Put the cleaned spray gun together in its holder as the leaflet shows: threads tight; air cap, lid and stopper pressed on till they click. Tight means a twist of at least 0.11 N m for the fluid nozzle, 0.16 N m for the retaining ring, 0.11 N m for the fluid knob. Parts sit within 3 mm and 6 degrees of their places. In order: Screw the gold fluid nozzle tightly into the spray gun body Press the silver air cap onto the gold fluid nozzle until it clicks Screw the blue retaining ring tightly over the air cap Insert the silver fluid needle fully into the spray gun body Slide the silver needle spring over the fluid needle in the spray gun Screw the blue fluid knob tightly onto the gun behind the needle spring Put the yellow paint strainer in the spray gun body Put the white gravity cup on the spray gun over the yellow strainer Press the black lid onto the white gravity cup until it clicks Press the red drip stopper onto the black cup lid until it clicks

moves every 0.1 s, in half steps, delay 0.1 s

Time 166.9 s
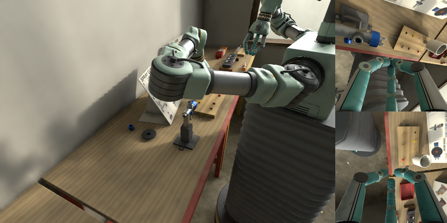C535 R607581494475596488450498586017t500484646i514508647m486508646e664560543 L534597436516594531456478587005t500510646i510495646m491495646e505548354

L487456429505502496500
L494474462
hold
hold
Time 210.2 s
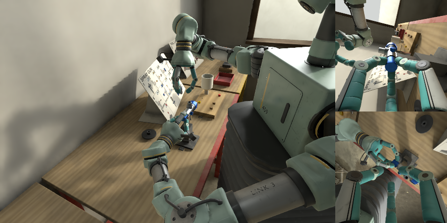C535 R514590418491592462543538582038t500473646i523514646m477513647e543572495 L515620409545501589553580473020t500518645i516492645m484492645e515602293

L502498497580500655500t500489495m517508491
L502498497580500655500
L501496498580502655500
L503496499578502654500
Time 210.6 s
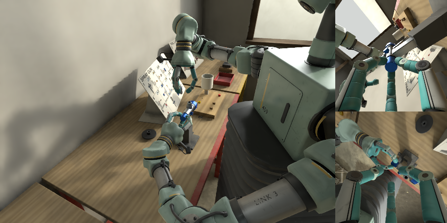C535 R514590419491592462543538582038t500473646i523514646m477513647e543572495 L515620409545501589477597511019t500518645i516492645m484492645e519611293

L503496499578502654500i485508492m517507491
L504496497578502654500
L502496497580502655500
L502498497580500655500
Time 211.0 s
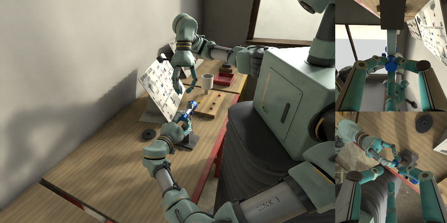C535 R514590419491592462543538582038t500473646i523514646m477513647e543572495 L515620409545501589419542540020t500518645i516492645m484492645e522617295

L502498497580502655500
L502498497580500655500
L503496499580502655500
L503496499580502655500t500490495m516507492
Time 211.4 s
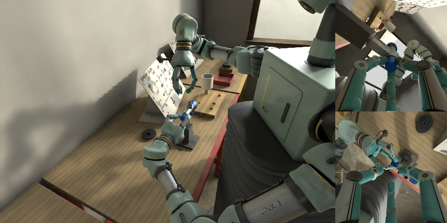C535 R514590418491592462543538582038t500473646i523514646m477513647e543572495 L515620409545501589420456541020t500518645i516492645m485491645e526623297

L503496499580502655500
L503498499580502655500
L502498497580502655500
L504498497580502655500
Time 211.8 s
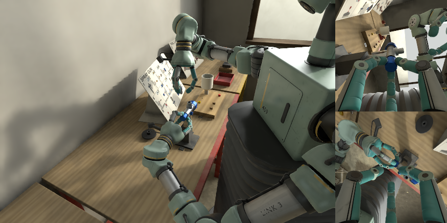C535 R514590419491592462543538582038t500473646i523514646m477513647e543572495 L515620409545501589480403511020t500517645i516491645m484491645e529627299

L502496497580502655500
L503496499580502655500
L503496499576502646500
L503496499557500610500
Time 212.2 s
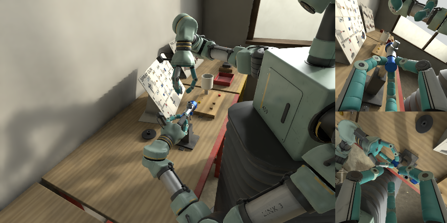C535 R514590418491592462543538582038t500473646i523514646m477513647e543572495 L515620409545501589555421473020t500517645i516491645m484491646e531629301

L502498497535500568500
hold
hold
hold
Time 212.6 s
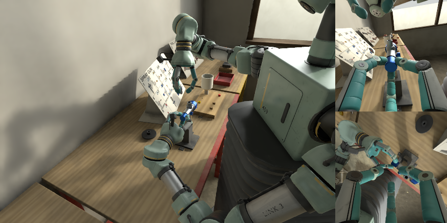C535 R514590419491592462543538582038t500473646i523514646m477513647e543572495 L515620409544501590583463459020t500517645i516491645m484491646e532631302

Lt500494498i490504496m511504495
hold
Lt500496498i492503496m509503496
Lt500498499i497502499m503501499
L502496497t500500499i500500499m499500500
L500496496t500502500i501499500m498499500
L501496494497500494500i501499500
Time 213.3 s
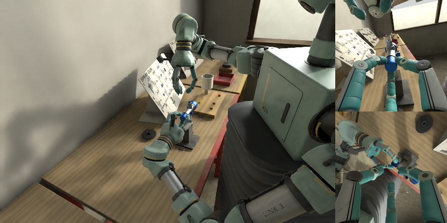C535 R514590418491592462543538582038t500473646i523514646m477513647e543572495 L515620409544501590584465459023t500519645i517490646m483490646e532631302

L501496494478500458500
L502498497458500416500
L502498497439498381500
L503498499429498361500
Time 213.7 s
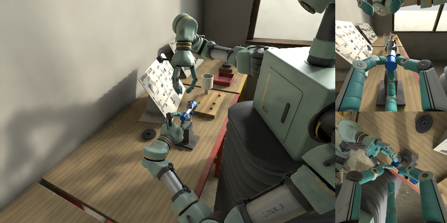C535 R514590418491592462543538582038t500473646i523514646m477513647e543572495 L514620409545501589574443464025t500520645i518490646m482490646e531630301

L502498497426498355500
L503496499424498349500
L504498497424498349500
L503496499424498349500
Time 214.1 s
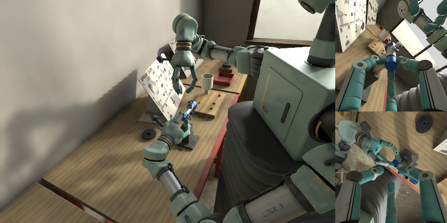C535 R514590418491592462543538582038t500473646i523514646m477513647e543572495 L514620409545501590512401495025t500520645i518490646m482490646e530628300

L504496497424498349500
L502496497424498349500
L502498497422500348500
L502498497423500351500
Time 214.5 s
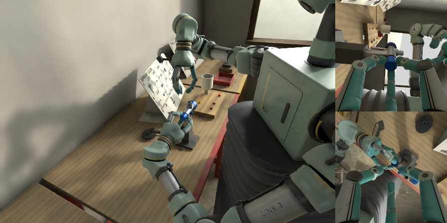C535 R514590419491592462543538582038t500473646i523514646m477513647e543572495 L514620409544501590440425530026t500521645i518490646m482490646e528625298

L503498499423500351500
L503498499423498351500
L503498499422498348500
L502496497422498348500
